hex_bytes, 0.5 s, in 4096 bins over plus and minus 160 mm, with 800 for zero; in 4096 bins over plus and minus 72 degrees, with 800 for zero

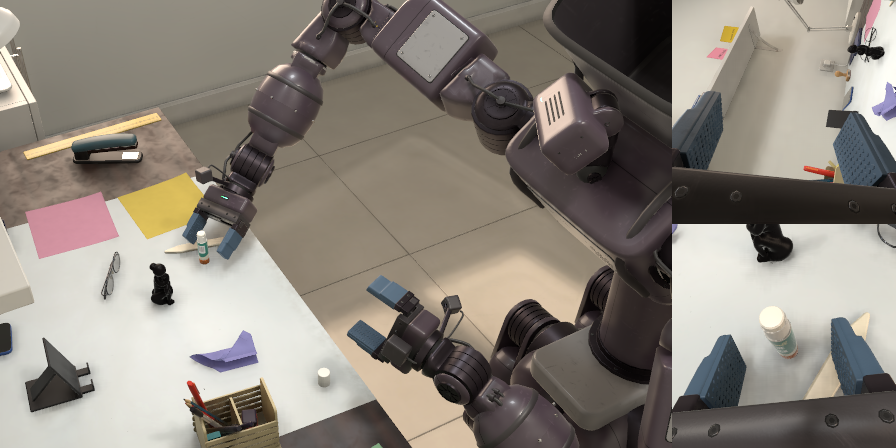R -249 1162 1345, -47 50 -72, -84 1 55, 72. L 45 1033 1035, -79 -25 55, -28 96 3, 94. Camera 1198, 0 64 77, 100 1 0

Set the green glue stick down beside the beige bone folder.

8FB7ED4738008008000147FF8007FF800800800000
